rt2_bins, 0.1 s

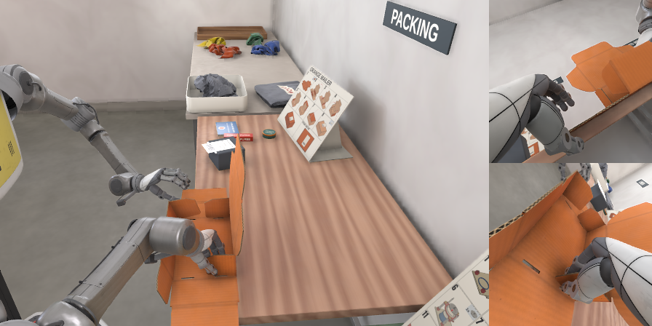R 624 -109 25, 39 -7 -92, 13 99 -2, 0, tips 17 44 133, 24 56 135, 6 56 133, -11 56 130. L 513 250 16, 86 -31 -41, -38 14 -91, 59, tips 12 -13 134, 25 -89 135, 6 -89 136, -11 -90 131. Base. Camera 635 -819 756, 8 86 -51, 100 -8 1

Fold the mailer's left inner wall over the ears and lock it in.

0 128 128 128 128 128 128 255 128 128 128 128 129 128 128 128 128 128 128 128 136 128 134 128 129 128 106 128 128 128 128 127 128 128 127 128 128 127 128 128 128 128
